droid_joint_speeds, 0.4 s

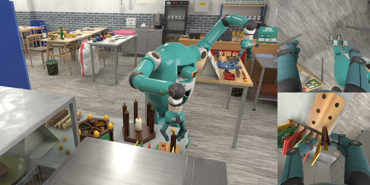R joints 69 70 -42 62 80 -99 -64, 533 -491 167, -1 0 -100, 35 94 0, 35, tips 0 -26 145, 12 26 146, -12 26 146. L joints 5 137 21 109 -43 85 -61, 340 328 370, 0 0 -100, 0 -100 0, 126, tips 0 75 145, 12 -74 147, -12 -74 147. Torso joints 475. Base. Camera 1143 -1106 756, -76 52 -39, 57 82 0

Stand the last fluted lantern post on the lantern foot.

[-0.02, 0.00, 0.00, 0.00, 0.00, 0.02, 0.00, 0.76, 0.000, 0.010, 0.000, 0.000, -0.009, 0.000, 0.000, -0.012, 0.000, 0.00, 0.00, 0.00, 0.00, 0.00, 0.00, 0.00, 0.00, 0.000, 0.000, 0.000, 0.000, 0.000, 0.000, 0.000, 0.000, 0.000, 0.000, 0.000, 0.000, 0.000]
